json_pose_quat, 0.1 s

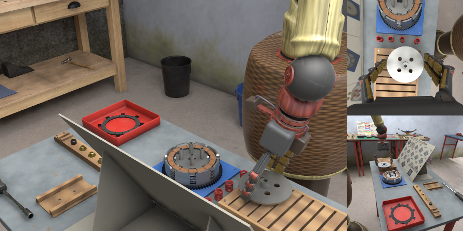R 480 67 59, -5 -28 -96, -100 8 3, 112. Camera 1154 331 620, -71 -51 -49, -57 82 -3
{"arm": {"position": [0.480, 0.067, 0.059], "rotation": [0.117, 0.673, -0.725, 0.085], "gripper": 0.112}}

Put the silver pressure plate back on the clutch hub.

{"arm": {"position": [0.479, 0.068, 0.077], "gripper": 0.100}}
